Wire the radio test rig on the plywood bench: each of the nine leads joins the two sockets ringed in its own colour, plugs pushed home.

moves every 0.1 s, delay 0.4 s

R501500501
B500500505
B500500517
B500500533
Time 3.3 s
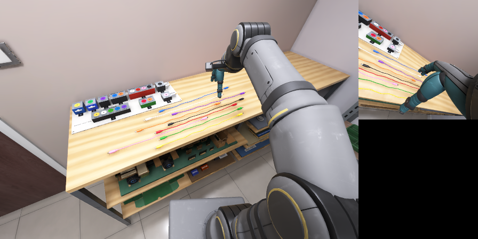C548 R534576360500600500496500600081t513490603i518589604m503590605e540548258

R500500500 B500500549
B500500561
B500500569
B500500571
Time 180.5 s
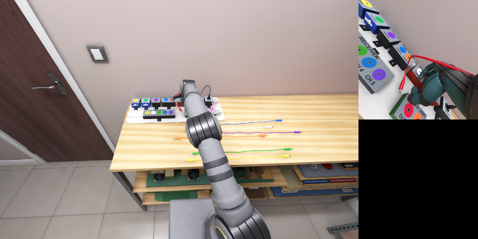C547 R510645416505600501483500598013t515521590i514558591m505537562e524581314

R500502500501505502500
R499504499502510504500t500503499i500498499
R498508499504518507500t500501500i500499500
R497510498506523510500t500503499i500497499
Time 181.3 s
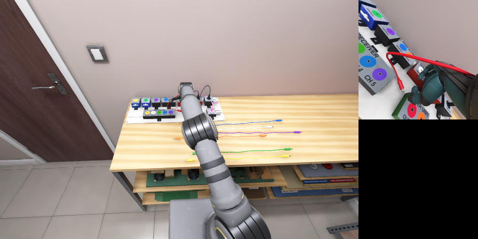C547 R510647417504600503490498600011t515523590i514557591m505537562e521582314

R498518501
R498517502502507503500
R499513502
hold
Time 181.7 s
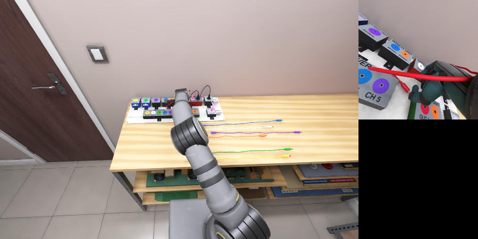C547 R508651416494599510520492598010t515524590i515555591m505536562e514584311

hold
hold
R501500500
hold
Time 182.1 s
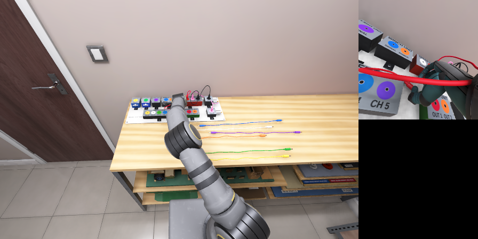C547 R507657417491599513531490595011t515523590i515556591m505537562e510589311

hold
R501503500499501500500
R500507500498501500500t500503499i500497499m500500499
R500510500497502500500t500502500i500498500m499500500
R499511501496502500500m500500499
R499509501496502500500t500505499i500496499m500500498
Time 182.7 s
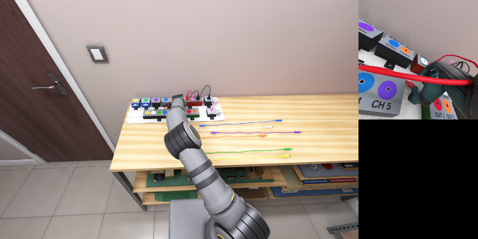C547 R507657417491599513531490594011t515523590i515556591m505537562e510589311

R500507501t500499500i500499500m500500501
R500505500t500503499i500497499m500500499
R501503500t500499501i500501501m500500502
R501502500t500501500i500498500m500500501
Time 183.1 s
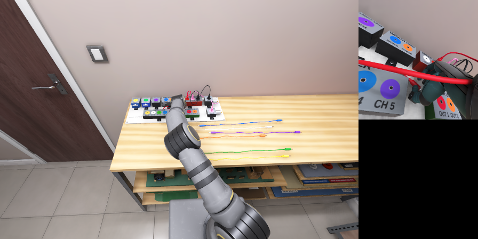C547 R507660417491599510533493594008t515525590i515555591m505536562e510591312

Rt500499501i500501501
hold
hold
Rt500502500i500497500
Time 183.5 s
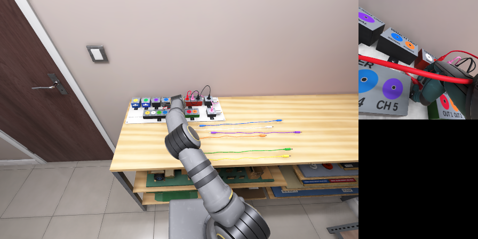C547 R506662417491599509534495594006t515526590i515553591m505536562e510593313

Rt500505500i500495500
hold
Ri501495500
Rt500499499i500498499
Rt501502498i501496497m500500498
Rt501506496i501494496m500500497
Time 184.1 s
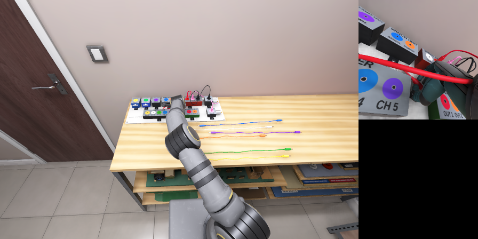C547 R506662417491599509534495594003t515528590i515551592m505536562e510594313

hold
Rt500507497i501494497m500500497
hold
Rm500500497
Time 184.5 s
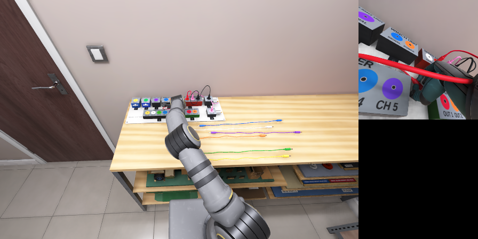C547 R506662417491599509534495594002t515528590i515549591m505536562e510594313

Rt501507497
Ri501493497m500500497
hold
hold
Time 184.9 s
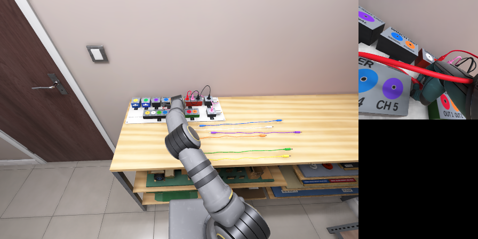C547 R506662417491599509534495594000t515529590i515548591m505536558e510594313

R500490500m500501498
R500480500
R501469500
R502462499499501499500
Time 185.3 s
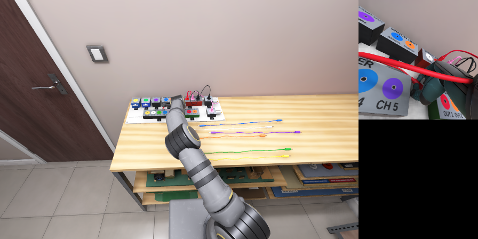C547 R506662417491599509534495594000t515529590i515548591m505536555e510594313

R506459495498503498500
R512457490497506496500
R524456480494512493500
R535455470490519490500e492485485
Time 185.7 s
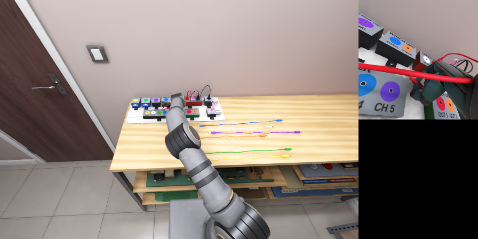C547 R506657417491599509534495594001t515529590i515548591m505537553e511590312

R546455461487524487500
R552458455485527484500
R556471448484528483500
R558487444482528483500
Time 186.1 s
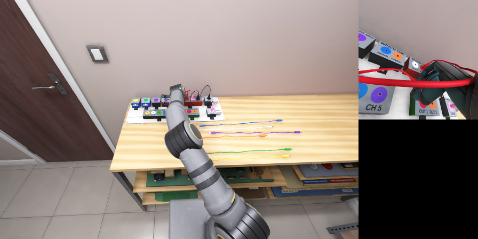C547 R509645415495600506539496592001t515529590i515548591m505537553e510586309

R557506440482525483500
R557520439481521484500
R556529438482515484500
R557533438482509485500e485505487
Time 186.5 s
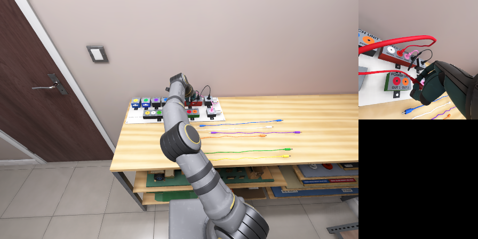C547 R524633402510599492561501579001t515529590i515548591m505537553e508582305

R558533440484500486500
R559532442485492487500
R554529449488486489500
R547528458491483491500
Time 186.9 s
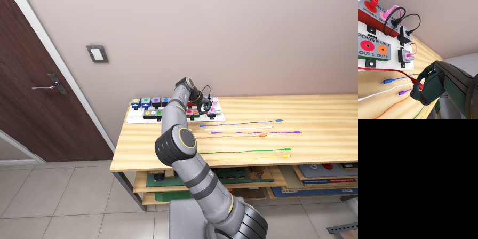C547 R542637383522593470578502562001t515529590i515548591m505537553e505582301

R533529471494486494500
R521530483497490497500
R511530492
R505527497
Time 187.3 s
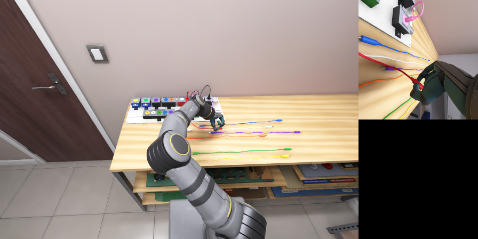C547 R560646365536583458576500565001t515529590i515548591m505537553e501581296

R502523499
R501518500
R501515500
R501512500
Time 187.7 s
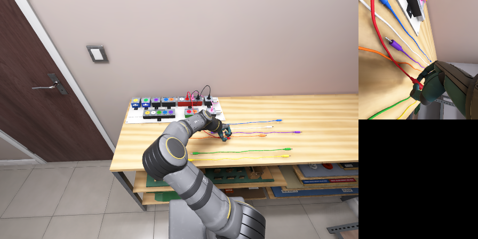C547 R569655358545579459567500574001t515529590i515548591m505537553e499582294

R501509500
hold
hold
hold
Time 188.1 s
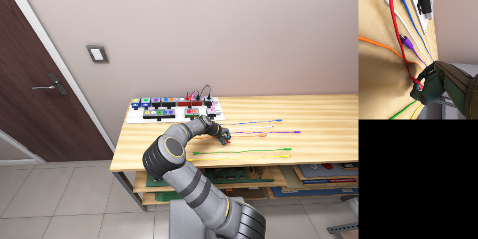C547 R570661358546579459567500574001t515529590i515548591m505537553e498585296

hold
hold
R500500501497500496500
R500500501494500493500
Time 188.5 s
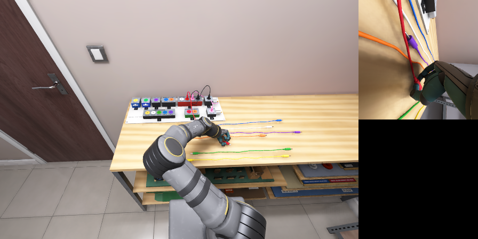C547 R570663358546579459567500574001t515529590i515548591m505537553e498586297

R499501501491500490500
R499501501490500490500
R500501500492500492500
R500500500
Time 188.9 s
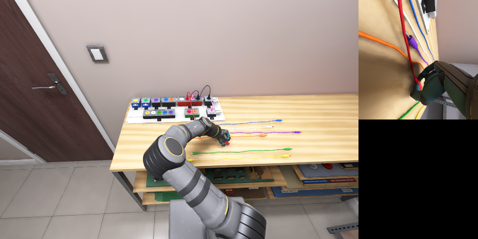C547 R570663358547578458567500574001t514529590i515548592m505537553e497588297

hold
hold
hold
hold
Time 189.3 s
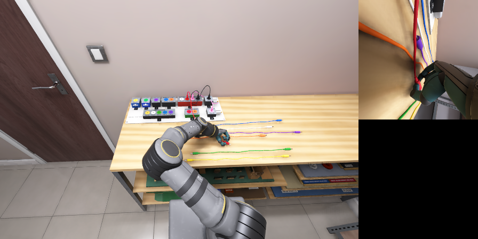C547 R570663358553570452567500574001t515529590i515548591m505537553e496592298

R501491501
R500481502501499502500
R495471506503497506500
R490465510506494511500
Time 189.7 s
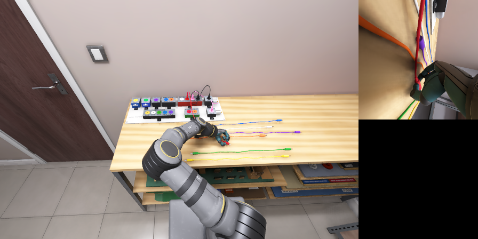C547 R570663358555568451567500574001t515529590i515548592m505537553e496593298

R483465517509491518500
R478468523512488524500
R475472527514486528500
R473474528515486530500
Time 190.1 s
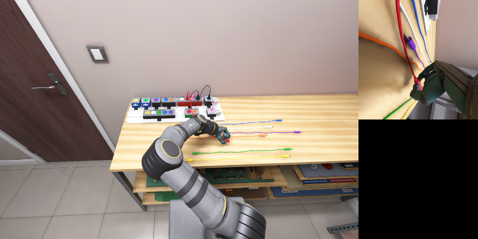C547 R569658359553570453566501576001t515529590i515548592m505537553e497589297

R472475528515486531500
R471476528515486531500
R470478528515486532500
R470479527514487532500
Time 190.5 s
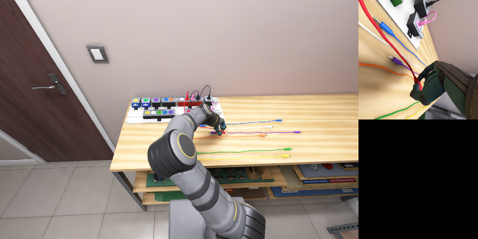C547 R561648366539587468555506584001t515529590i515548591m505537553e504574292

R469480526514488533500
R467480525513489534500
R466481525513490534500
R466481526512491535500
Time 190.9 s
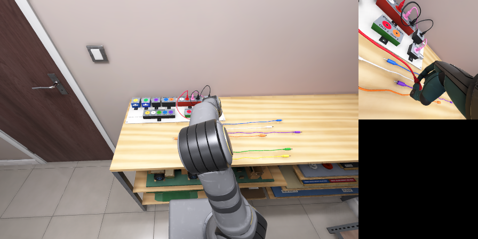C547 R551642375511598486539509592001t515529590i515548591m505537553e520560288

R467482527512494535500
R468483528512496536500
R470485531513501536500e514509521
R473488533513505536500e510512523
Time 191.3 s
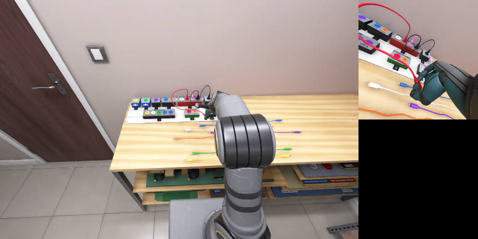C547 R539637383477597498525508597001t515529590i515548591m505537553e535555288

R478494538514511533500e506515526
R483503540513516530500e503518529
R489516539511518524500
R493529534508517518500
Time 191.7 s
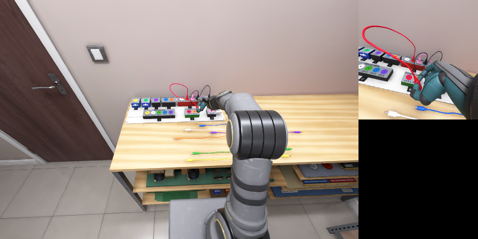C547 R528631391443582507519504598001t515529590i515548591m505537553e542556292

R496539526505513511500
R497543519503508507500
R497540512
R497534508
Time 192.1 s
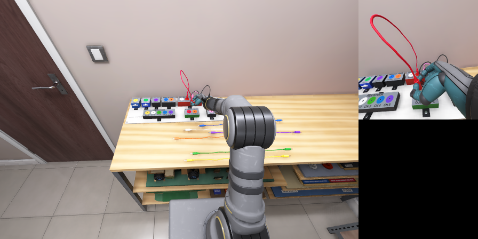C547 R522631404424559527533499595001t515529590i515548591m505537553e543561300

R498522504
R499512502500501500500
hold
hold
